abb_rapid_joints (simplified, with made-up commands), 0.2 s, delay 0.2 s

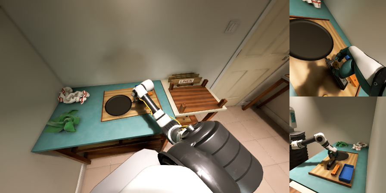R joints 17 21 95 21 -73 0, 528 -345 878, 0 1 -100, 100 3 0, 32, tips 15 23 125, 24 70 126, 7 71 125, -10 40 66, -21 39 59. Torso joints 391. Base. Head -38 47. Camera 60 -54 1493, 53 -42 -74, -62 -79 1
MoveAbsJ [16.7,20.5,95.0,21.1,-73.4,0.3], v10, fine, tool0;
g_MoveTo 32.1;
Set_thumb [14.7,23.4,124.6];
Set_index [24.0,70.3,125.6];
Set_middle [6.6,70.6,125.0];
Set_ring [-10.1,40.0,65.6];
Set_little [-21.3,39.0,59.2];
Set_torso [391.5];
Set_base [0.0,0.0,0.0];
Set_head [-38.2,46.8];

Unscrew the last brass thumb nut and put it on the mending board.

MoveAbsJ [21.9,5.1,85.5,-23.3,-82.1,48.9], v1000, fine, tool0;
g_MoveTo 31.7;
Set_thumb [14.8,23.5,124.6];
Set_index [24.0,70.0,125.8];
Set_middle [6.6,70.7,125.0];
Set_ring [-10.4,40.3,66.4];
Set_little [-20.9,38.8,59.4];
Set_head [-38.1,46.8];
